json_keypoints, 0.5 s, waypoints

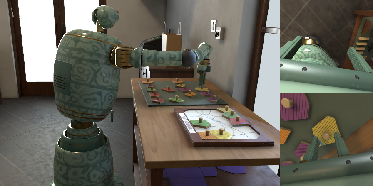R 627 -389 855, 0 0 -100, 95 30 0, 36. L 348 255 491, -1 0 -100, 65 -76 0, 110. Base. Camera -758 -1239 1243, 68 68 -28, 71 -70 2
{"right": {"points": [627.2, -389.2, 975.5, 600.5, -398.0, 855.5, 654.1, -380.9, 855.5]}, "left": {"points": [348.9, 255.4, 611.4, 389.9, 205.3, 491.3, 306.0, 304.6, 491.5]}, "base": [0.0, 0.0, 0.000]}

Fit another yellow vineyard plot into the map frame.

{"right": {"points": [627.4, -389.8, 956.0, 618.0, -392.9, 836.0, 637.3, -386.8, 836.0]}, "left": {"points": [348.7, 255.4, 611.4, 389.8, 205.3, 491.3, 305.9, 304.6, 491.5]}, "base": [0.1, 0.1, 0.000]}
